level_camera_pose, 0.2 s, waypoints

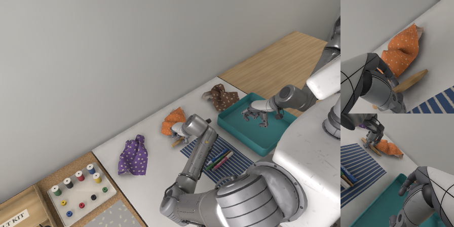R 342 860 794, 0 100 0, -79 0 61, 28, tips 15 20 122, 17 81 123, 7 47 80, -11 44 71. L 8 974 804, 0 100 0, 66 0 -75, 4, tips 17 -37 122, 19 -66 123, 7 -48 70, -11 -46 62. Base. Camera 1783, -4 70 71, 100 5 0
R585715448500600500421500561028t500500500i500500500m500500500r500500500 L502744451500600500566500425004t500500500i500500500m500500500r500500500 B500500500

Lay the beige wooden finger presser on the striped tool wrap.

R585715448500600500421500561029t500499501r500500499 L502741451500600500566500425000t501495498i501505498
